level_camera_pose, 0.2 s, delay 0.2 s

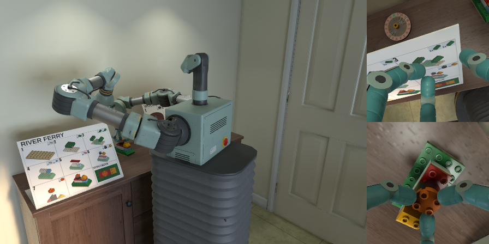R -378 656 1586, -4 100 -4, 56 6 83, 26, tips 0 -23 131, 19 10 131, -18 9 131. L -406 402 1298, -35 87 36, 61 -8 79, 31, tips 0 48 147, 10 -6 146, -9 -5 147. Base. Camera 728, 0 32 95, 100 -1 0
R405664647496600496556506583026t500500500i500500500m500500500 L398600574465587536561492579031t500500500i500500500m500500500 B500500500

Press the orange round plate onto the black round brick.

R406664646496600496556506583031t500496500i503502500m497501500 L398601575465587536561492579031
